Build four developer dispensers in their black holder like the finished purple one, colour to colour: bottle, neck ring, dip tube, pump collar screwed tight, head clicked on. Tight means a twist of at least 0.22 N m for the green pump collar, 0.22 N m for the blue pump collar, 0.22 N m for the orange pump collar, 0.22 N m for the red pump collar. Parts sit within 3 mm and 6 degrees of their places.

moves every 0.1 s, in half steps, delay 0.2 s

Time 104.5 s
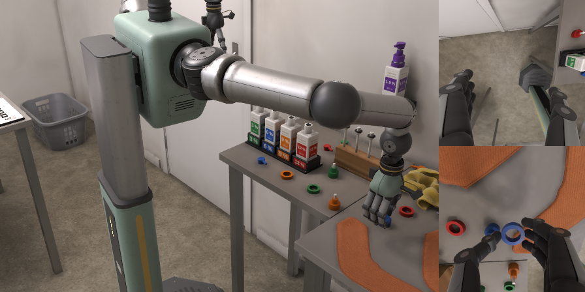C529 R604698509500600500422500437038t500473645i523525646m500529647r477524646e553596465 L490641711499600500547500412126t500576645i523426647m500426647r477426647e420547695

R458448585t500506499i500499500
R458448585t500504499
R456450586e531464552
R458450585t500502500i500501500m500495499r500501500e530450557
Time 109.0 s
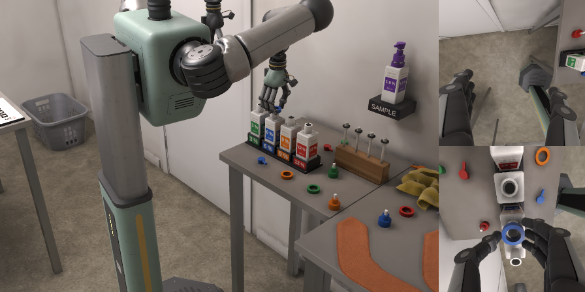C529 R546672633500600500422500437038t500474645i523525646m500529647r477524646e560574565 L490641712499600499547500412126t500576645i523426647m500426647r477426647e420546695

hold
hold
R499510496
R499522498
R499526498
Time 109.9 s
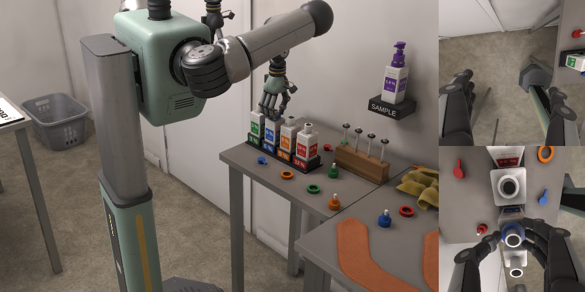C529 R546679633500600500422500437038t500473645i523525646m500529647r477524646e561578566 L490641712499600499547500412126t500576645i523426647m500426647r477426647e420546695

Rt500499500i500502500m500501500r500502500
Rt500499500m500501500
Rt500497500i500504500m500503500r500504500
Rt500493500i500507500m500506500r500507500
Rt500491499i500509500m500507499r500509500
Rm500505499
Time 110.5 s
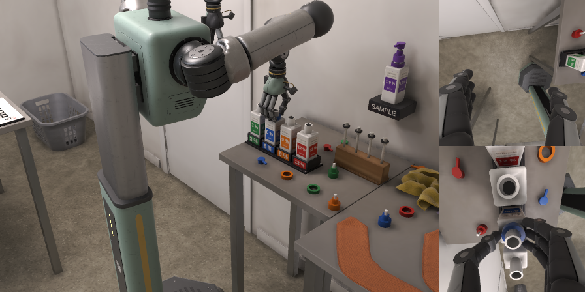C529 R546679633500600500422500437042t500472645i523527646m500531647r477526646e561578566 L490641712499600499547500412126t500576645i523426647m500426647r477426647e420546695

Rm500501499
Rt500497500m500499500
hold
Rr500501500
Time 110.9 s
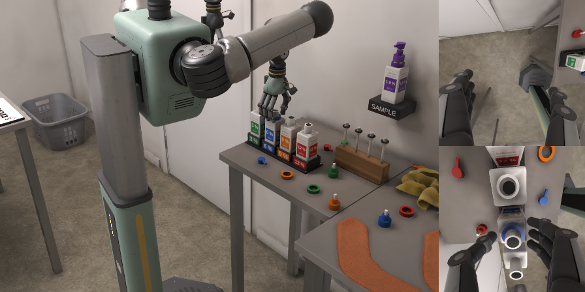C529 R546679633500600500422500437056t500463645i523535646m500537646r477535646e561578566 L490641712499600499547500412126t500576645i523426647m500426647r477426647e420546695

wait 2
R499484496
R501470491
R510458466
R521452436
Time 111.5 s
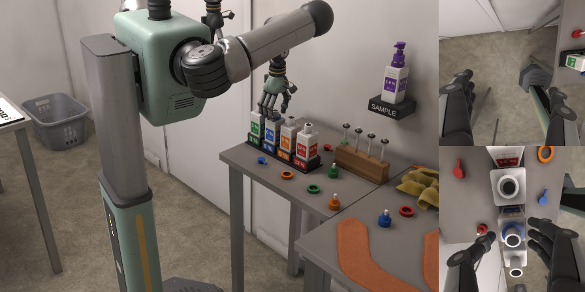C529 R546677633500600500422500437056t500462645i523536646m500536647r477536646e561578566 L490641712499600499547500412126t500576645i523426647m500426647r477426647e420546695

R528460412
R532472400e528476410
R533478397
R533478397e513470405
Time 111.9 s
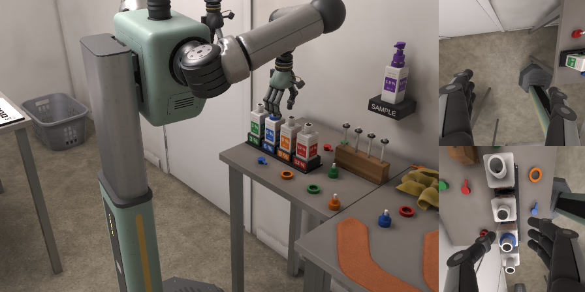C529 R550669619500600501422500437056t500462645i523536646m500536647r477536646e565572553 L490641711499600499547500412126t500576645i523426647m500426647r477426647e420546695

R531482398e503466407
R533490397e503480402
R531512402e506506410
R529534409e507524422
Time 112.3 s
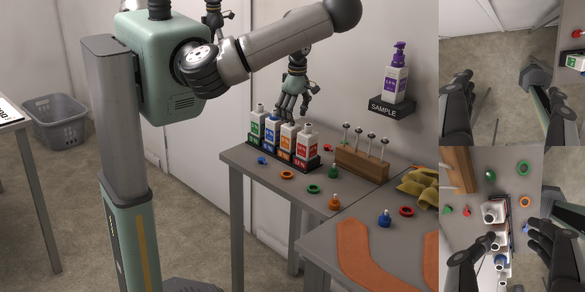C529 R558665596500600500422500437056t500462645i523536646m500536647r477536646e568565531 L490641712499600499547500412126t500576645i523426647m500426647r477426647e420546695

R526562423e513548439
R521582438e515562460
R517594444
R516592447
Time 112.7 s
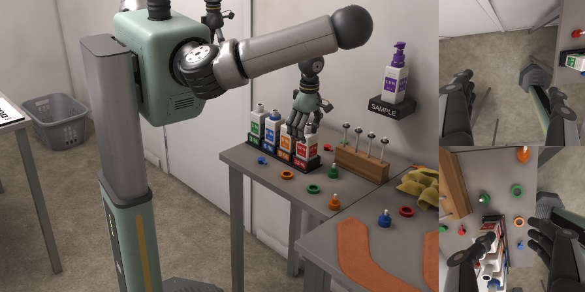C529 R564674578500600500422500437056t500462645i523536646m500536647r477536646e570570512 L490641711499600499547500412126t500576645i523426647m500426647r477426647e420546695

R515586449
R514580452
R510560464e501552476
R507536478e500548477
